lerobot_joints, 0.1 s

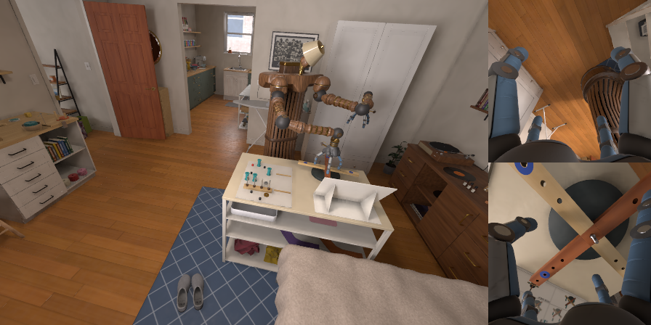R joints 29 80 -96 94 80 -85 17, 667 -56 932, 1 -1 -100, 65 76 0, 162, tips 0 -92 179, 146 0 157, 0 90 179, -142 0 161. L joints 7 87 84 126 -92 -96 30, 249 668 1078, 0 0 -100, 95 -31 0, 195, tips 0 110 179, 110 0 179, 0 -110 179, -110 0 179. Torso joints 347. Base. Camera 1700 -1247 1790, -78 34 -53, 37 93 6
{"right_j1.pos": 28.6, "right_j2.pos": 80.3, "right_j3.pos": -96.2, "right_j4.pos": 94.2, "right_j5.pos": 80.1, "right_j6.pos": -85.2, "right_j7.pos": 16.9, "right_grip.pos": 83, "right_thumb_x.pos": 0.0, "right_thumb_y.pos": -91.7, "right_thumb_z.pos": 178.9, "right_index_x.pos": 146.3, "right_index_y.pos": -0.3, "right_index_z.pos": 157.4, "right_middle_x.pos": -0.1, "right_middle_y.pos": 90.0, "right_middle_z.pos": 179.1, "right_ring_x.pos": -142.1, "right_ring_y.pos": -0.1, "right_ring_z.pos": 161.1, "left_j1.pos": 6.7, "left_j2.pos": 87.2, "left_j3.pos": 84.2, "left_j4.pos": 125.7, "left_j5.pos": -91.9, "left_j6.pos": -95.6, "left_j7.pos": 29.7, "left_grip.pos": 100, "left_thumb_x.pos": 0.0, "left_thumb_y.pos": 109.7, "left_thumb_z.pos": 178.8, "left_index_x.pos": 109.8, "left_index_y.pos": 0.0, "left_index_z.pos": 178.8, "left_middle_x.pos": 0.0, "left_middle_y.pos": -109.8, "left_middle_z.pos": 178.8, "left_ring_x.pos": -109.8, "left_ring_y.pos": 0.0, "left_ring_z.pos": 178.8, "t1.pos": 347.1, "forward.pos": 0.0, "left.pos": 0.0, "turn_left.pos": 0.0}

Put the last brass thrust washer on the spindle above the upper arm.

{"right_j1.pos": 34.0, "right_j2.pos": 81.1, "right_j3.pos": -95.9, "right_j4.pos": 95.5, "right_j5.pos": 81.4, "right_j6.pos": -85.9, "right_j7.pos": 11.2, "right_grip.pos": 75, "right_thumb_x.pos": 0.0, "right_thumb_y.pos": -85.7, "right_thumb_z.pos": 178.8, "right_index_x.pos": 146.2, "right_index_y.pos": -0.4, "right_index_z.pos": 157.5, "right_middle_x.pos": -0.1, "right_middle_y.pos": 79.0, "right_middle_z.pos": 179.1, "right_ring_x.pos": -145.9, "right_ring_y.pos": -0.1, "right_ring_z.pos": 157.4, "left_j1.pos": 6.7, "left_j2.pos": 87.2, "left_j3.pos": 84.2, "left_j4.pos": 125.7, "left_j5.pos": -91.8, "left_j6.pos": -95.6, "left_j7.pos": 29.7, "left_grip.pos": 100, "left_thumb_x.pos": 0.0, "left_thumb_y.pos": 109.7, "left_thumb_z.pos": 178.8, "left_index_x.pos": 109.8, "left_index_y.pos": 0.0, "left_index_z.pos": 178.8, "left_middle_x.pos": 0.0, "left_middle_y.pos": -109.8, "left_middle_z.pos": 178.8, "left_ring_x.pos": -109.8, "left_ring_y.pos": 0.0, "left_ring_z.pos": 178.8, "t1.pos": 347.7, "forward.pos": 0.0, "left.pos": 0.0, "turn_left.pos": 0.0}
